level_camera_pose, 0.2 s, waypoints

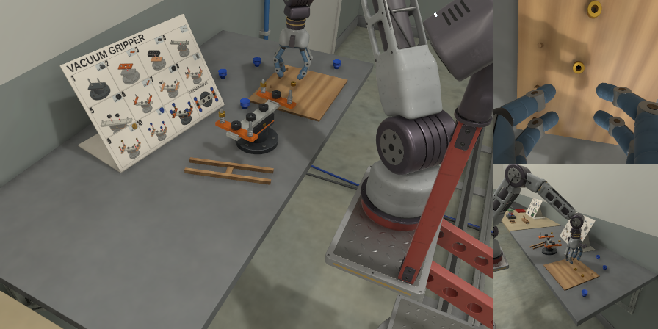R 147 675 1261, -2 100 -5, 97 0 -25, 45, tips 19 -30 147, 18 31 146, -18 30 147, -18 -30 147. Base. Camera 750, 0 65 76, 100 0 0
R537669565498600495597500475045t500500500i500500500m500500500r500500500 B500500500

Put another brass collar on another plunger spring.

R539670568500600500597500477044i500499500
